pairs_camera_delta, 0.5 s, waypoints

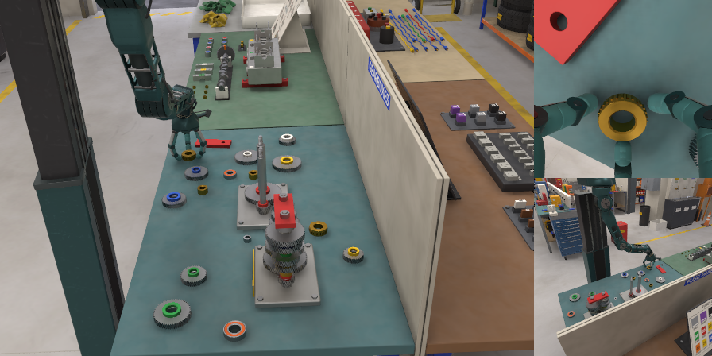R -265 -85 1956, 3 87 50, 14 49 -86, 57, tips 0 -37 152, 32 18 152, -32 18 152. Base. Camera 914, -4 -87 -50

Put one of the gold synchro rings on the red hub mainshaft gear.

rotation rx=+0.1 ry=+0.0 rz=+0.0 grip=-28 thumb thumb_x=+0 thumb_y=+13 thumb_z=+0 index index_x=-11 index_y=-7 index_z=+0 middle middle_x=+11 middle_y=-7 middle_z=+0 | base forward=+0 left=+0 turn_left=+0.0
